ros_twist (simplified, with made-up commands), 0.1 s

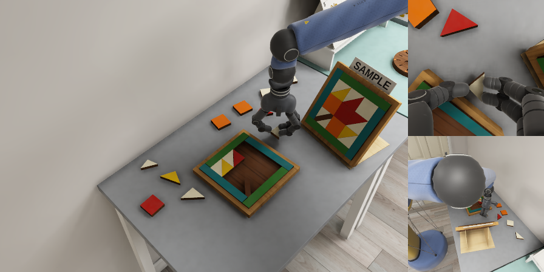R 746 -305 35, 0 0 -100, -76 -65 0, 21, tips 0 -23 159, 15 21 160, -15 21 160. Base. Camera 203 460 1045, 52 -43 -74, -68 -73 -6

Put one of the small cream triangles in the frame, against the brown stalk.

twist: {linear: {x: -0.031, y: 0.079, z: 0.073}, angular: {x: -0.01, y: -0.02, z: -1.16}}
gripper: {position: 0.007}
thumb: {thumb_x: 0.000, thumb_y: 0.000, thumb_z: 0.000}
index: {index_x: 0.000, index_y: 0.000, index_z: 0.000}
middle: {middle_x: 0.000, middle_y: 0.000, middle_z: 0.000}
cmd_vel: {linear: {x: 0.000, y: 0.000}, angular: {z: 0.00}}
